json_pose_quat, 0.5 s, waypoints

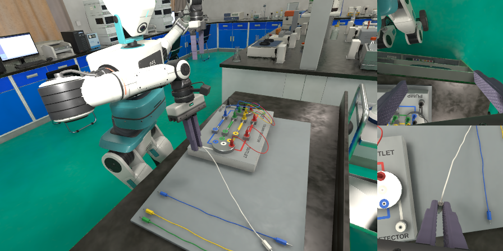R 404 -255 134, 19 -11 -98, -43 -90 1, 11. L 260 320 306, 0 0 -100, 0 100 0, 128. Base. Camera 583 -778 558, -31 79 -52, 95 31 -8
{"right": {"position": [0.404, -0.255, 0.134], "rotation": [0.030, 0.969, -0.219, 0.107], "gripper": 0.011}, "left": {"position": [0.260, 0.320, 0.306], "rotation": [0.000, -0.001, 1.000, 0.001], "gripper": 0.128}, "base": [0.000, 0.000, 0.000]}

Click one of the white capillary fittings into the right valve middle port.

{"right": {"position": [0.452, -0.148, 0.166], "rotation": [0.131, 0.869, -0.292, 0.377], "gripper": 0.000}, "left": {"position": [0.260, 0.320, 0.305], "rotation": [0.001, -0.001, 1.000, 0.000]}}
